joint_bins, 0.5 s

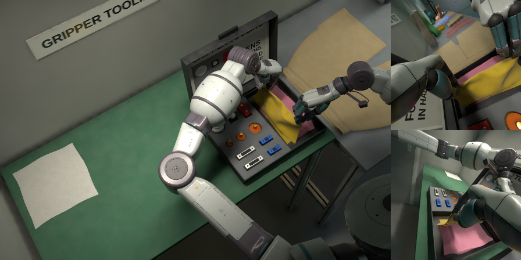R joints 122 53 -80 112 119 -50 -25, 654 -37 108, -10 31 -94, 23 93 29, 0, tips 23 61 149, 30 75 154, 6 59 152. L joints 128 36 -83 85 106 -65 -25, 831 38 107, 0 1 -100, -31 95 1, 0, tips 19 -46 154, 26 -63 155, 5 -59 154. Torso joints 284. Base. Camera -41 510 1490, 48 -10 -87, -27 -96 -4

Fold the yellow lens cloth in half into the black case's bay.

129 129 126 127 123 124 128 0 128 128 128 128 128 128 128 128 128 126 125 128 126 126 130 128 0 128 128 128 128 128 128 128 128 128 128 128 128 128
